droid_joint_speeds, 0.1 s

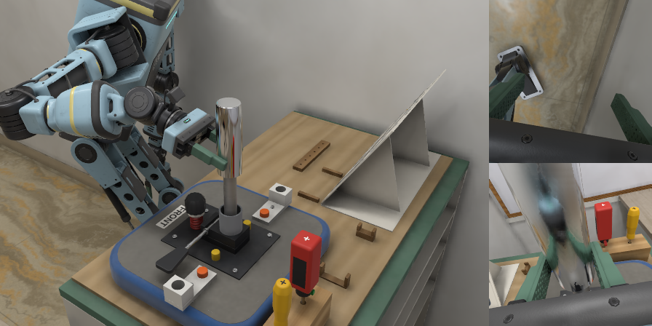R joints 128 120 -97 117 -135 35 42, 395 -690 1128, 86 -42 -29, -44 -90 0, 49. L joints 22 12 -118 26 -4 -19 91, -24 279 341, -4 9 -99, 50 87 6, 110. Torso joints 445. Base. Camera 486 -1522 1648, -6 84 -54, 100 7 0

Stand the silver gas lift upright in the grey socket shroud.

[0.04, 0.02, -0.16, -0.01, -0.16, -0.09, 0.10, 0.65, 0.00, 0.00, 0.00, 0.01, 0.00, -0.01, 0.00, 0.00, 0.000, 0.000, 0.000, 0.00]
